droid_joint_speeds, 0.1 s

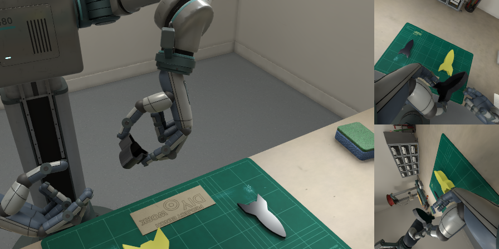R joints 69 40 108 74 143 51 -129, 652 -9 1005, -8 89 45, 53 41 -74, 42, tips 15 19 122, 24 76 123, 6 76 123, -9 31 78, -19 32 71. L joints 117 44 70 83 -42 -77 121, 629 106 1016, -4 -80 -59, -55 -48 68, 40, tips 15 -15 122, 24 -70 123, 6 -71 123, -8 -28 64, -17 -31 56. Torso joints 722. Camera 1103 -47 1405, -73 37 -57, 44 90 1

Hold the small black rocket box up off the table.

[-0.19, -0.13, 0.19, 0.04, -0.03, -0.20, 0.25, 0.55, 0.000, 0.000, 0.000, 0.000, 0.000, 0.000, 0.000, 0.000, 0.000, 0.000, 0.000, 0.000, 0.000, 0.000, 0.000, -0.05, -0.10, 0.03, 0.02, 0.09, 0.22, 0.25, 0.73, 0.000, 0.000, 0.000, 0.000, 0.000, 0.000, 0.000, 0.000, 0.000, 0.000, 0.000, 0.000, 0.000, 0.000, 0.000, 0.004]
